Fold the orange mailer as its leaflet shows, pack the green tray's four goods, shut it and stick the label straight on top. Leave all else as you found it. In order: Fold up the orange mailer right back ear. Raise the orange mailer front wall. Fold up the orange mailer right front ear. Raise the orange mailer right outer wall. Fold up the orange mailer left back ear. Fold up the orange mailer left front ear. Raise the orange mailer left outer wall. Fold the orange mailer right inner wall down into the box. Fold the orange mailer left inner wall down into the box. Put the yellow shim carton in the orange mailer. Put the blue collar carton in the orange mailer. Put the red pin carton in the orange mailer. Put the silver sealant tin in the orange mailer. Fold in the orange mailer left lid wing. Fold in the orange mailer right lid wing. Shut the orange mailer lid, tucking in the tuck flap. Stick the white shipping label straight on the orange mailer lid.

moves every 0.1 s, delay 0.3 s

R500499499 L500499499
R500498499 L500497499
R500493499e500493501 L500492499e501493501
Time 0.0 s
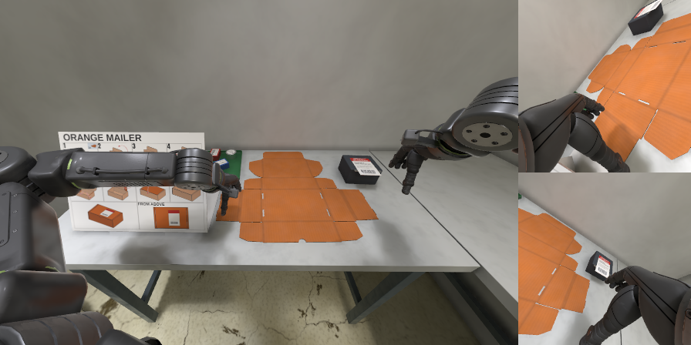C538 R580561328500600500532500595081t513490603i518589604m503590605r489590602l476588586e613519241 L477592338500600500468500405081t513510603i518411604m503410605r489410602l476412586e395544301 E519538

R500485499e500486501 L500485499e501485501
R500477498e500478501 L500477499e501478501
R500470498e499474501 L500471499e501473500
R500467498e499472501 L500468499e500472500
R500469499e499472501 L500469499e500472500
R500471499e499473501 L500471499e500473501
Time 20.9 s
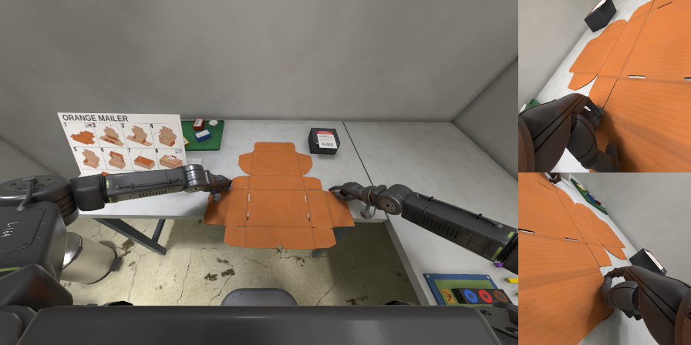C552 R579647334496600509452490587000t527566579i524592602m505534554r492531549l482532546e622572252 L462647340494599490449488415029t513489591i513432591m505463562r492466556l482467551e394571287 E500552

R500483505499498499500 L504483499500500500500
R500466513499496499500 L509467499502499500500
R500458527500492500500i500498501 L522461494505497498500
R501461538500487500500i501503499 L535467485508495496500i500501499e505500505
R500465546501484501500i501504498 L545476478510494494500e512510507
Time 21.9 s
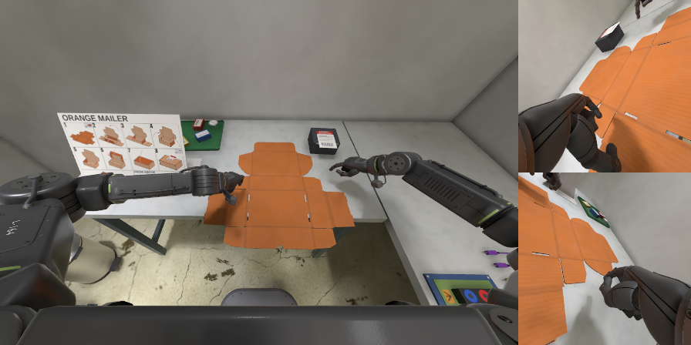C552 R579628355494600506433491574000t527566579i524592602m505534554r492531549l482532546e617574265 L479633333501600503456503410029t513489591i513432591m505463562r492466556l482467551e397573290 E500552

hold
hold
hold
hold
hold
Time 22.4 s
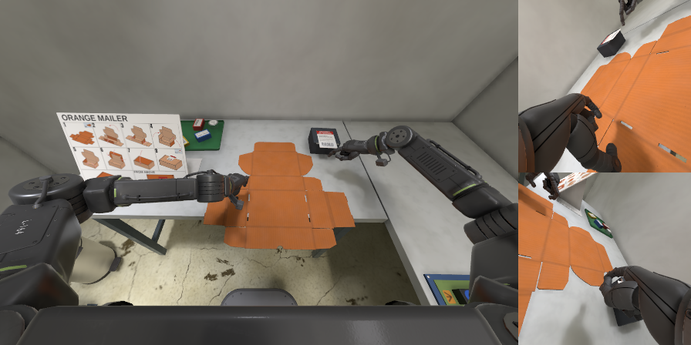C552 R579623363492599506425490565000t527566579i524592602m505534554r492531549l482532546e611575274 L481632332502600505456505410029t513489591i513432591m505463562r492466556l482467551e398573290 E500552

R499499499
R499498498 L498500500
hold
hold
L499500499
hold
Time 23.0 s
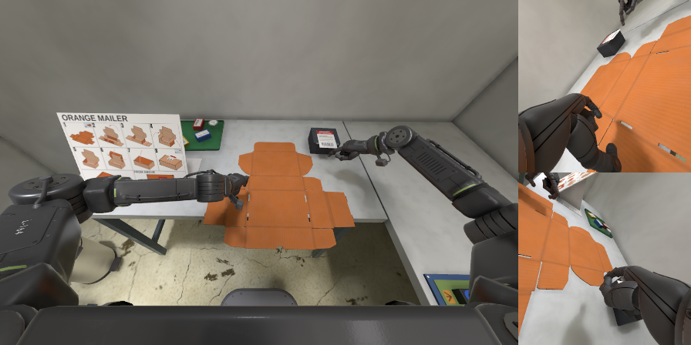C552 R579623363492599507425490565000t527566579i524592602m505534554r492531549l482532546e611575274 L481632332502600505456505410029t513489591i513432591m505463562r492466556l482467551e398573290 E500552

hold
B497497499
B487490498
B475480497
B466473496
B465472496
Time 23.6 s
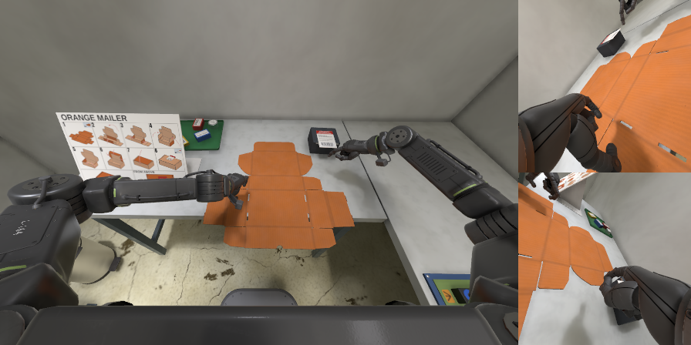C552 R580623362493600506425491565000t527566579i524592602m505534554r492531549l482532546e613575272 L481633332502600504456505410029t513489591i513432591m505463562r492466556l482467551e399573288 E500552

B472478497
B485488498
hold
hold
hold
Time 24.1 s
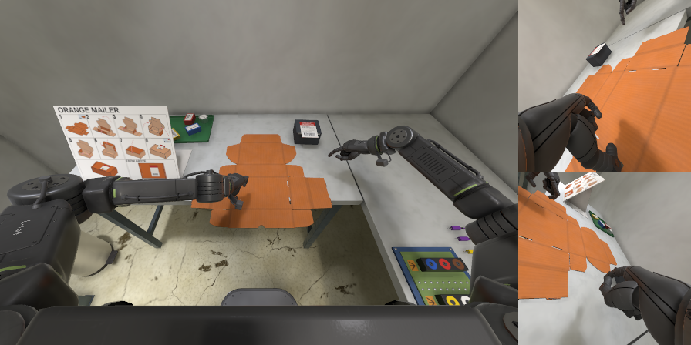C551 R578623364492599507425489565000t527566579i524592602m505534554r492531549l482532546e609575277 L480632333501600506456506410029t513489591i513432591m505463562r492466556l482467551e394574293 E500552

hold
hold
hold
hold
hold
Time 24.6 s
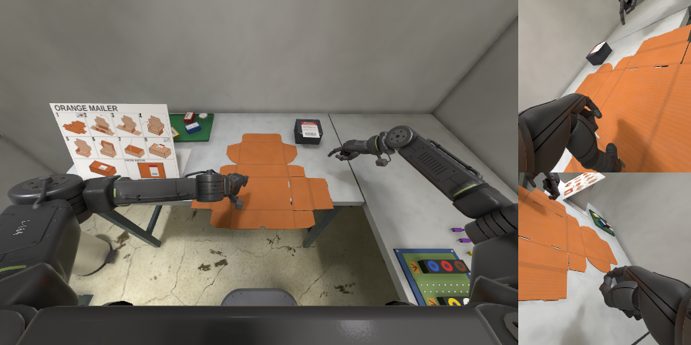C552 R579623363492599507425490565000t527566579i524592602m505534554r492531549l482532546e612575273 L481632332502600505456505410029t513489591i513432591m505463562r492466556l482467551e398573290 E500552

hold
hold
hold
hold
Lt500502504i500497506m500500505r500500501
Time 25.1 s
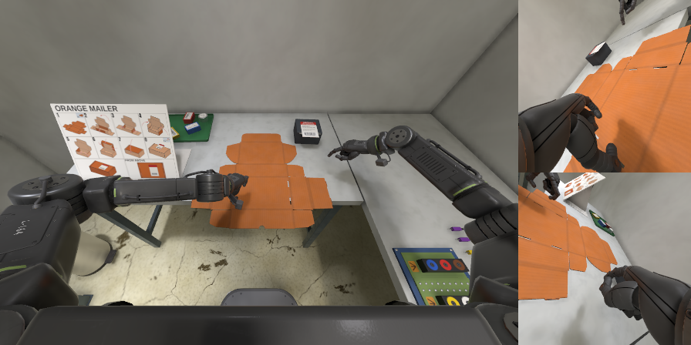C552 R579623363492600506425490565000t527566579i524592602m505534554r492531549l482532546e612575273 L481633332502600505456505410029t513489591i513432591m505463562r492466556l482467551e398573289 E500552

Lt502507510i501490512m499497520r500502511l501502505
Lt500514513i502483512m498478537r498488536l501499523
Lt500518509i504484507m499458536r498463545l497477539
Lt501514503i504493502m499451522r498449533l494452532
Lt499506500i503497500m500470508r499456512l493452514
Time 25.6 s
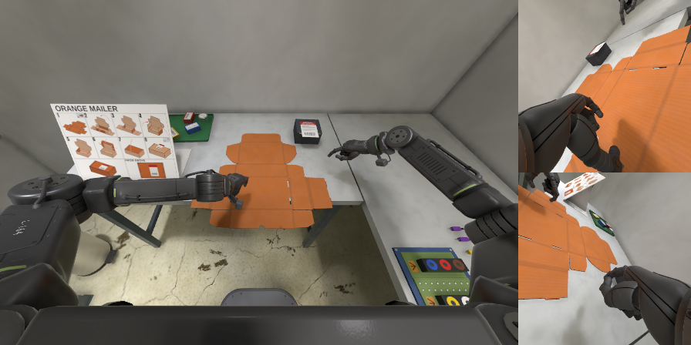C552 R579623363492599506425490565000t527566579i524592602m505534554r492531549l482532546e612575274 L481632332502600505456505410044t514497600i513420603m504460583r492468570l483469558e398573289 E500552

Lt499503499m500484500r500475500l497468497
Lr500488498l500485494
Ll500492496
Rt500493509i499500501m500499505r500500501
Rt497471523i497499502m500500521r500497514l501497504
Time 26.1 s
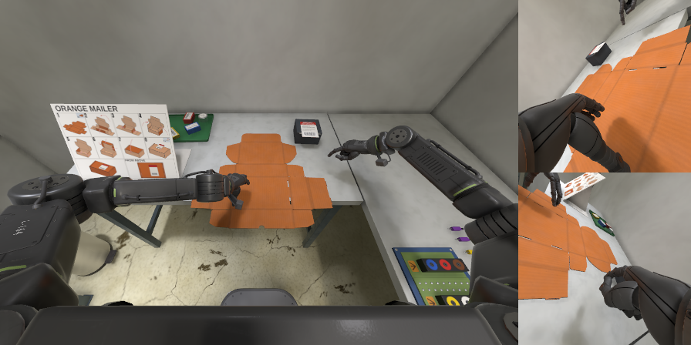C552 R579623363492599507425490565000t527566579i524592602m505534554r492531549l482532546e611575274 L481632332502600505456505410081t513510603i518411604m504412606r489412603l476416588e398573290 E500552

Rt492447526i495498502m499525545r499510540l501499525
Rt489439517i495497502m499545545r497543551l498521543
Rt488448503m499553528r498558537l493553536
Rt491469497m500536508r499545514l494553516
Rm500518500r500521500l498536497
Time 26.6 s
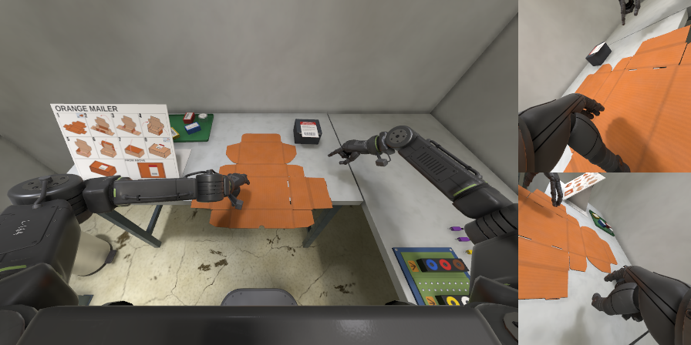C552 R579623363492599507425490565039t521520607i520591604m504552598r491539589l482530572e611575274 L481632332502600505456505410081t513511603i518411604m503411605r489410602l476412586e398573290 E500552

Rr500510498l500514494
hold
Rl500504498
hold
Rt502511501i500508496m500511498r499509497l498505497
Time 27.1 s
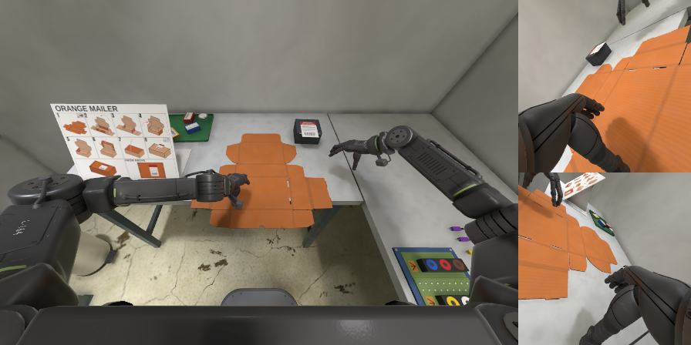C552 R579623363492599507425490565081t512490603i518589604m504589605r490589602l477586587e611575274 L481632332502600505456505410081t513511603i518411604m503411605r489410602l476412586e398573290 E500552

Rt504523502i502511495m500519494r498518492l496506496
Rt505535501i502510495m500519493r497517491l495505497
Rt504537498i502510494m500518491r497517489l496505496
Rt504534494i501507495m500514491r498515488l497505496
Rt503526492m500511492l498505495
Ri501507495m500508494r499507493l498505494
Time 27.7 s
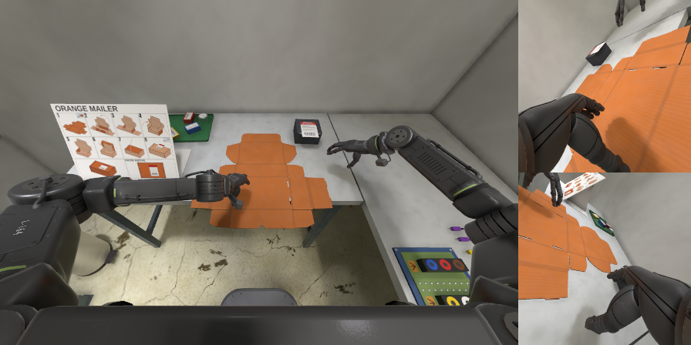C552 R579623363492599507425490565071t517522605i520600599m503611598r487609593l472593582e611575274 L481632332502600505456505410081t513511603i518411604m503411605r489410602l476412586e398573290 E500552

Rt501507497i501507495m500505497l498504495
Ri501507495m500504498
Ri501507495m500504497l498504495
Ri501506495m500504497l499505495
Ri501506494m500503497
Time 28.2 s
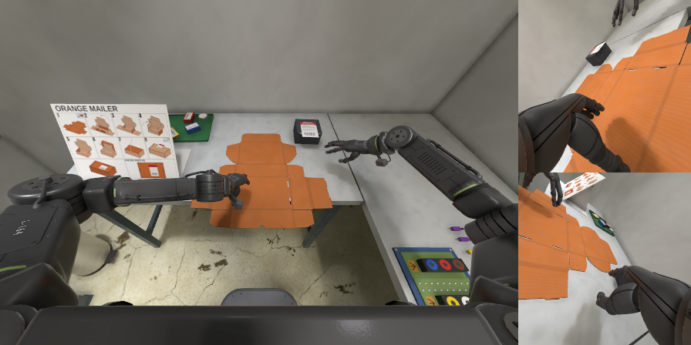C552 R579623363492599507425490565055t520548598i521607595m503624589r485621582l470599577e611575274 L481632332502600505456505410081t513511603i518411604m503411605r489410602l476412586e398573290 E500552

Ri501506494l499504495
Ri501506494
Ri500506494
Ri500506493l499502497
hold
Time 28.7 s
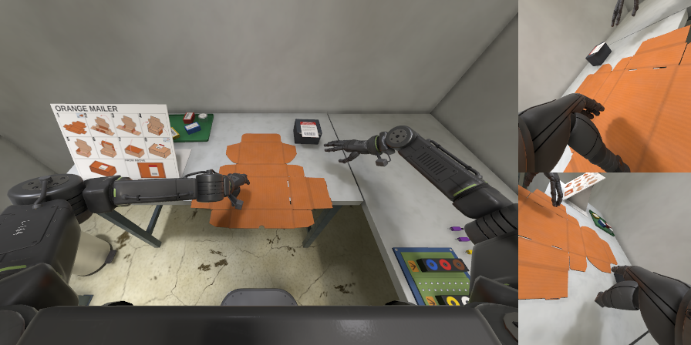C552 R579623363492599507425490565061t520548598i522615588m503629586r485621582l468603573e611575274 L481632332502600505456505410081t513511603i518411604m503411605r489410602l476412586e398573290 E500552

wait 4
R494505506 L504502501500499500500t500491501i500506501m500504500r500504500l500502501
R489511512500499500500 L509506502499498500500t500490501i500511501m500509500r500509500l501506503
R485516518 L514508503t500491501i500512501m500512500r500512500l501508504
R483517519500498500500 L515509504498498501500t500493500i500505500m500505500r500510500
R483517519 L515508504498498501500i500503500m500505500r500505500l500505502
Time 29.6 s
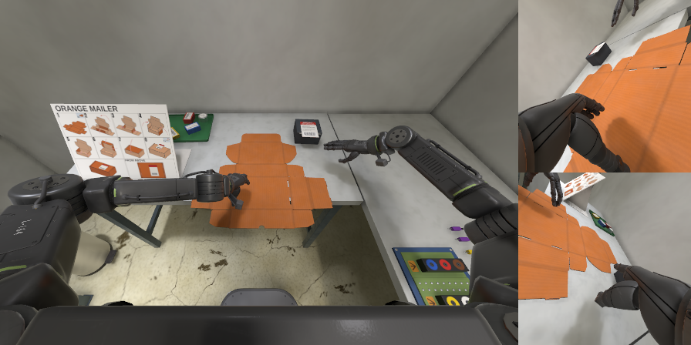C552 R578624364492599507425490565064t520548598i522620582m503629585r485621582l468603572e610576276 L481633333502600505457505410080t513506604i518415605m504413605r489412602l476413586e399574291 E500552

R483517519501498500500 L515508504498497501500t500493501i500502500m500501500r500502500
R483517519 L515508503t500483500i500509500m500505500r500501500l500502501
R483517519 L514509503499497500500t499500500i500501500m500502500
R484517519501499499500 L514509503499497501500i500498500
R484517519501498499500 L514509503t500509500
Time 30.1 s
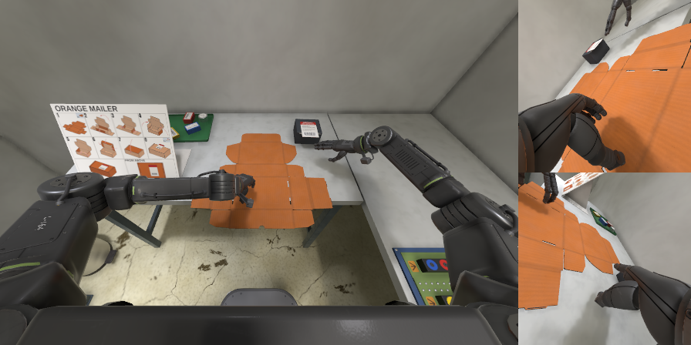C552 R572632372492599506423490563064t520548598i522620582m503629585r485621582l467603572e600580285 L488637335501600502460502408059t513495605i518425605m504423605r489423602l477422590e406578294 E500552

R484517519 L510509502499498500500
R484516518 L505510501
R488511512500499500500 L501510500
L499510499
L499510499e503501501
